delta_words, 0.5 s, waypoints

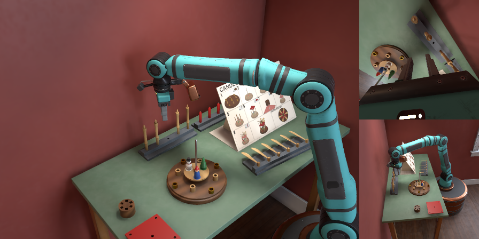R -92 755 1159, 0 100 -1, -16 1 99, 33. Camera 961, -2 56 83, 100 4 0

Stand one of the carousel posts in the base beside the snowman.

R left 41 down 23 away 32 tipaway 0
